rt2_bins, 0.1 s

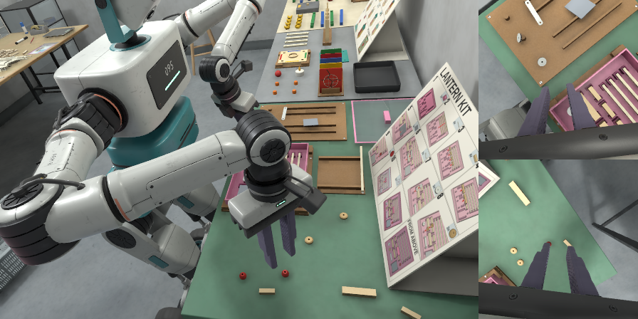R 454 -366 123, 0 0 -100, -70 -71 0, 30. L 306 102 62, 19 30 -93, 87 -50 2, 31. Base. Camera 548 -725 647, -27 74 -62, 96 22 -16

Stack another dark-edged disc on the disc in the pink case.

0 128 128 128 128 128 128 195 129 135 128 126 129 141 194 128 128 128
